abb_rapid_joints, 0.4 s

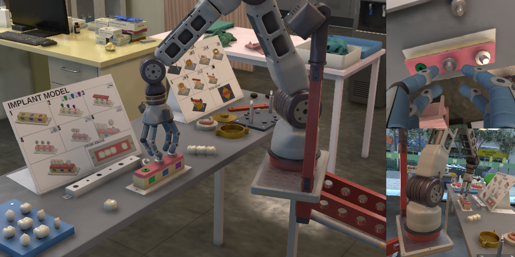R joints -32 19 116 9 50 147, 665 267 104, -12 6 -99, -51 -86 1, 36, tips 18 -26 147, 18 26 147, -18 22 146, -18 -22 146. Torso joints 369. Base. Camera 82 1785 826, 28 -88 -37, -95 -30 0
MoveAbsJ [-32.1,18.9,115.6,9.0,49.8,146.9], vmax, fine, tool0;
g_MoveTo 35.8;
Set_thumb [18.2,-25.9,146.7];
Set_index [18.4,25.8,147.1];
Set_middle [-18.4,22.0,145.6];
Set_ring [-18.4,-22.0,146.3];
Set_torso [369.1];
Set_base [0.0,0.0,0.0];

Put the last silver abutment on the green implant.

MoveAbsJ [-27.0,20.7,114.9,3.1,46.4,136.1], vmax, fine, tool0;
g_MoveTo 39.3;
Set_thumb [18.7,-27.7,146.7];
Set_index [18.4,28.1,146.5];
Set_middle [-18.4,26.5,146.2];
Set_ring [-18.4,-26.6,146.4];
